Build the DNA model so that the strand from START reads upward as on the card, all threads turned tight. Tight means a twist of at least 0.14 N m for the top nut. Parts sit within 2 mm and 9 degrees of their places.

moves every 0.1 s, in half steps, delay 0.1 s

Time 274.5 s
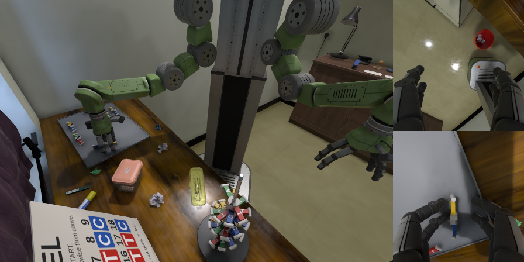C539 R406642392500600500533500406047t518468647i518532646m482533647r482468647e472577432 L617608338500600500404500528126t518574647i518426647m482426647r482574647e595574406

R503492490
R503488490
R505486491
R506488490
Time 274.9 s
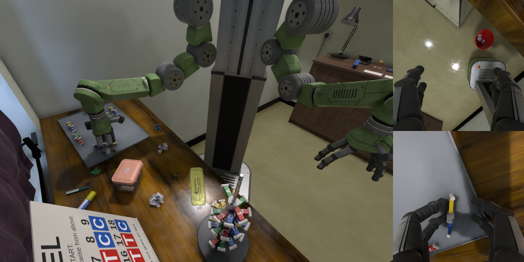C539 R407640390500600500534500406048t518468647i518532646m482532646r482468647e472577431 L617608338500600500404500528126t518574647i518426647m482426647r482574647e595574406

R506488490
R503488490
R503492490
R504494489
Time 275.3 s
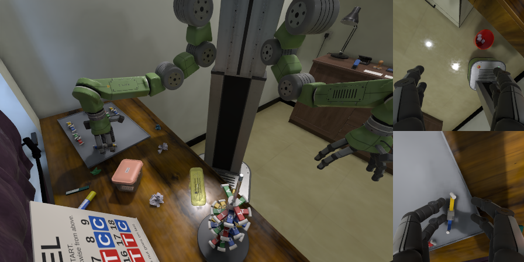C539 R407638388500600500534500406048t518468647i518532646m482532646r482468647e472576430 L617608338500600500404500528126t518574647i518426647m482426647r482574647e595574406

R506494490
R503492495
R501490503
R498488511
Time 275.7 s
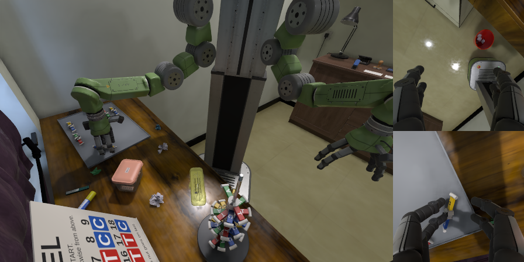C539 R408637386500600500533500406048t518468647i518532646m482532646r482468647e472575429 L617608338500600500404500528126t518574647i518426647m482426647r482574647e595574406

R492490516
R476494516
R464498513
R474498508
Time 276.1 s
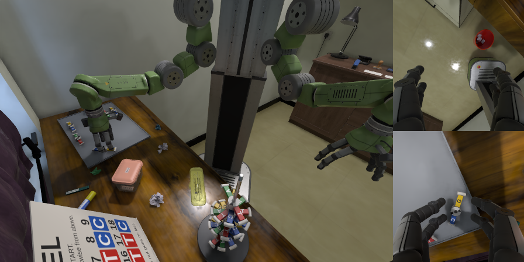C539 R406635388500600500534500406048t518468647i518532646m482532646r482468647e471575430 L617608338500600500404500528126t518574647i518426647m482426647r482574647e595574406

R491498504
hold
hold
R502498501500502500500t500503500i500497500m500497500r500503500
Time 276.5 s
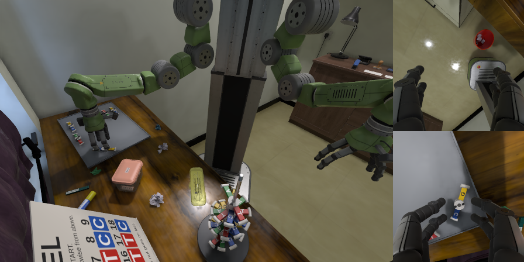C539 R402635389500600500533500406048t518468647i518532646m482532646r482468647e468574429 L617608338500600500404500528126t518574647i518426647m482426647r482574647e595574406

R500500500500506500500t500509500i500492500m500492500r500509500
R500500500500510500500t500512500i500488500m500488500r500512500
R499500502500514500500t500504499i500495499m500495499r500506499
R499498502500516500500t500512496i500483495m500483495r500517494
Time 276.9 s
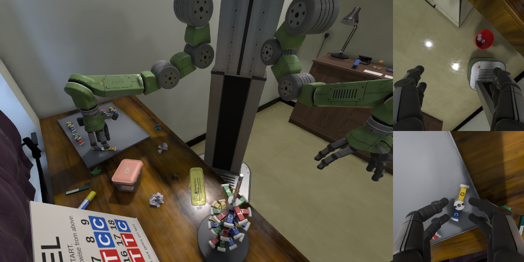C539 R402635389500600500530500404033t518476647i518525647m482525647r482475647e468574429 L617608338500600500404500528126t518574647i518426647m482426647r482574647e595574406

R502498501499516502500t500502500i500497500m500497500r500503500
R502498501499514502500t500506499i500493498m500492498r500508498
R502500501500514500500t500513495i500482493m500482493r500518493
R500500500500514500500t500498501i500503502m500503502r500496502
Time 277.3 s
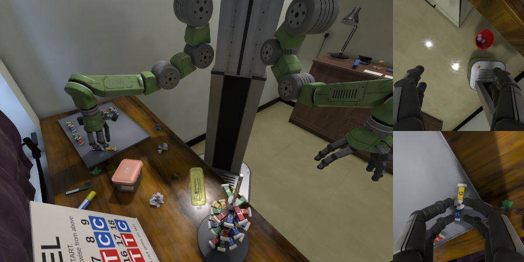C539 R402635389499600500519500402017t518483646i518516645m482516645r482484645e468575429 L617608338500600500404500528126t518574647i518426647m482426647r482574647e595574406

R500500500500514500500
R500498500500516500500
R499498502500514500500
R499498502498510499500
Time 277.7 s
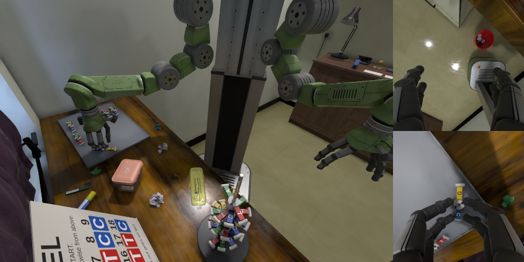C539 R402635389500600500508500400020t518481646i518517646m482518646r482482646e468575429 L617608338500600500404500528126t518574647i518426647m482426647r482574647e595574406

R500500500498506499500i500501500
R502506501500504500500
R502514501
R502522501
